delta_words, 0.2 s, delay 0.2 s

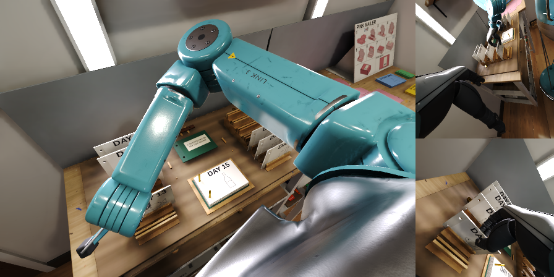R -162 463 212, 15 98 9, -51 0 86, 14, tips 15 32 124, 21 61 125, 4 61 125. L -448 335 -77, 0 100 0, -31 0 -95, 96, tips 15 12 123, 21 -106 124, 4 -106 125. Base. Head -42 48. Camera 1391, 0 74 67, 100 0 0

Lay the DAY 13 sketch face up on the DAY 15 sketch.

R down 1 tipaway 0 close 13t501509499i501496500m500494499 B500500500
